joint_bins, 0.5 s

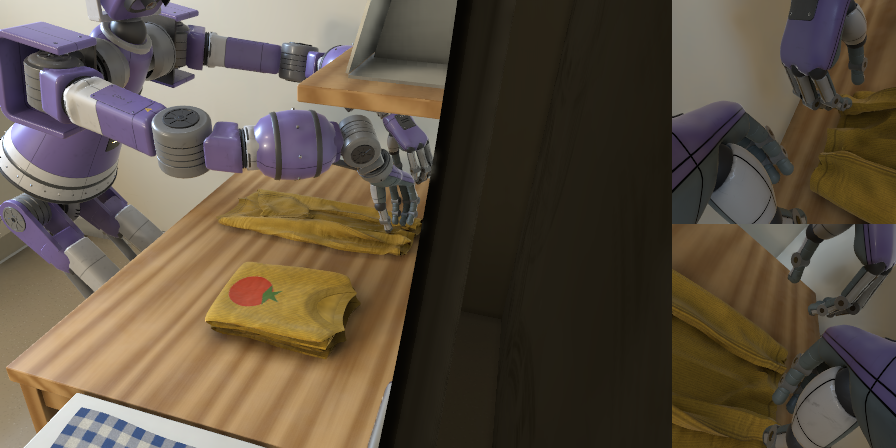R joints 113 18 -77 49 96 -56 -51, 708 -53 62, 20 -7 -98, 32 95 0, 20, tips 15 29 125, 21 64 125, 4 65 125, -13 65 122. L joints 114 28 -75 69 70 -56 -1, 706 88 102, 13 8 -99, -76 64 -5, 32, tips 15 -23 124, 21 -70 125, 4 -71 125, -13 -71 122. Torso joints 323. Base. Camera 866 -1011 592, -24 84 -49, 96 29 3

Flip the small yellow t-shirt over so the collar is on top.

133 135 129 140 127 121 137 54 128 128 128 128 128 128 128 128 128 128 128 128 128 128 128 128 128 128 128 86 128 128 128 128 128 128 128 128 128 128 128 128 128 128 128 128
